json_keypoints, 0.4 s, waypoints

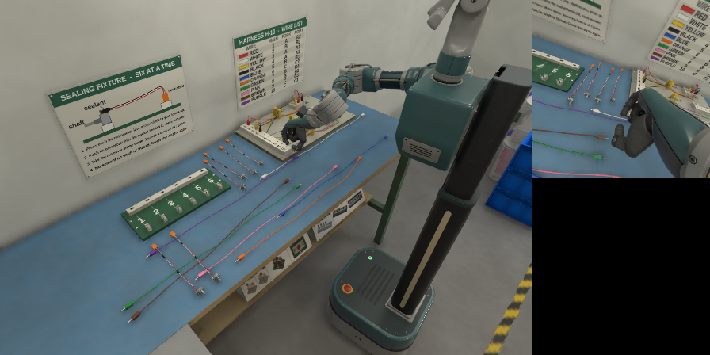R 421 198 943, 6 29 -95, 97 -25 -1, 8, tips 18 30 106, 18 64 108, 7 44 75, -10 40 66, -21 39 60. Base. Camera -124 962 1608, 50 -58 -65, -76 -65 -1
{"arm": {"points": [413.8, 162.4, 1057.1, 407.6, 201.1, 942.8, 435.1, 193.9, 942.4], "thumb": [17.7, 30.4, 106.2], "index": [18.2, 63.8, 107.9], "middle": [6.6, 43.9, 74.6], "ring": [-9.5, 40.0, 66.1], "little": [-20.9, 39.0, 59.6]}, "base": [0.0, 0.0, 0.000]}

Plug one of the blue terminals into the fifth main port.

{"arm": {"points": [412.3, 164.2, 1057.2, 406.3, 202.5, 942.8, 434.0, 195.3, 942.5], "thumb": [17.7, 30.5, 106.2], "index": [18.1, 63.4, 107.8], "middle": [6.6, 44.0, 74.1], "ring": [-9.6, 40.0, 65.9], "little": [-21.5, 39.2, 59.0]}, "base": [-53.5, 37.1, 0.171]}
